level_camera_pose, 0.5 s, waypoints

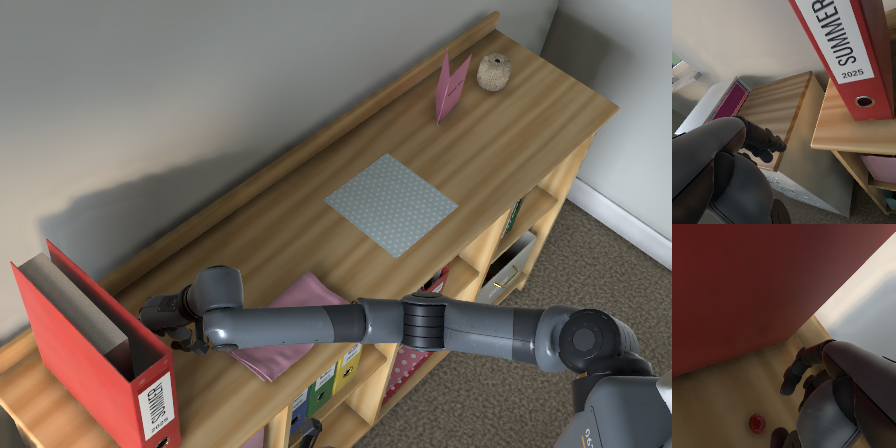R -177 1375 801, 1 100 0, -97 1 24, 19, tips 17 22 108, 26 70 109, 6 44 75, -13 40 67. L -24 1248 445, 0 100 0, 100 0 3, 96, tips 17 13 122, 29 -106 123, 6 -107 125, -18 -107 121. Camera 1421, 8 78 62, 100 -10 0
R456844450501600500403501524019t500500500i500500500m500500500r500500500 L494812361500600500600500503096t500500500i500500500m500500500r500500500

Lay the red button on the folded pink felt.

R455857450501600500403501524019t500499500i501500500
